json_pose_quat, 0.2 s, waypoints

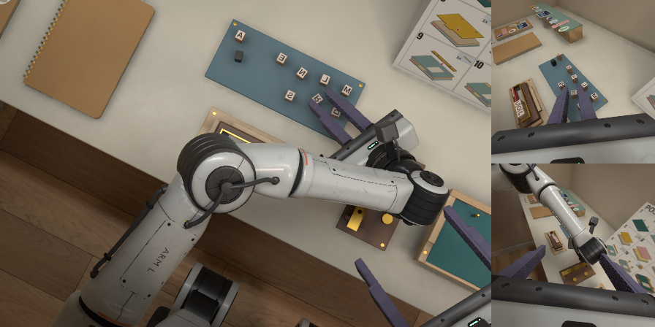R 391 -78 252, 42 69 -59, 85 -53 -1, 128. L 545 105 59, 34 69 -64, 90 -44 0, 20. Base. Camera 306 126 1303, 8 4 -100, 46 -89 0
{"right": {"position": [0.391, -0.078, 0.252], "rotation": [0.223, -0.780, -0.433, -0.393], "gripper": 0.128}, "left": {"position": [0.545, 0.105, 0.059], "rotation": [0.223, -0.770, -0.478, -0.359], "gripper": 0.020}, "base": [0.000, 0.000, 0.000]}

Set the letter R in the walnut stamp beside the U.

{"left": {"position": [0.546, 0.106, 0.055]}}
